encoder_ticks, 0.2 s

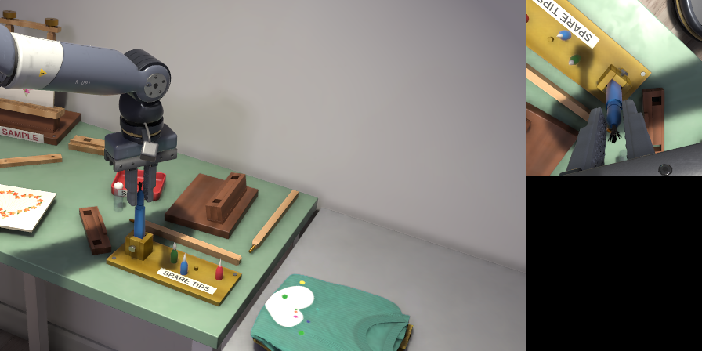R joints 24 57 50 0 72 -83, 610 -246 135, 0 0 -100, -86 51 0, 19. Torso joints 530. Camera -284 -845 850, 79 33 -52, 44 -89 11
2323,2698,2620,2049,2872,1098,19,530

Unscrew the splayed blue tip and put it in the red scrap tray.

2322,2695,2625,2046,2867,1418,19,530
